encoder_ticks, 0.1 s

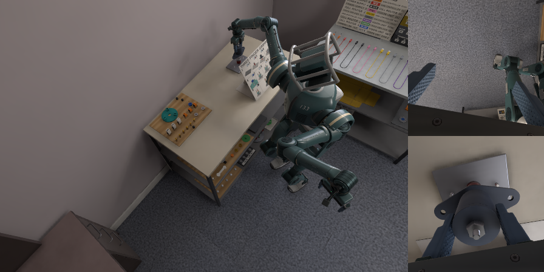R joints 40 125 -96 65 -40 64 -6, 8 -764 166, -1 0 -100, -92 -38 1, 56. L joints 103 -7 62 101 70 115 78, 314 475 379, 0 0 -100, 0 -100 0, 110. Torso joints 376. Base. Camera 800 590 1548, -13 -51 -85, -87 47 -15
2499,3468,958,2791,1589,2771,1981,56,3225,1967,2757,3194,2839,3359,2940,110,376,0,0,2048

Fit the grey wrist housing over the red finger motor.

2502,3463,951,2793,1589,2762,1982,46,3225,1967,2757,3194,2839,3359,2940,110,376,0,0,2048
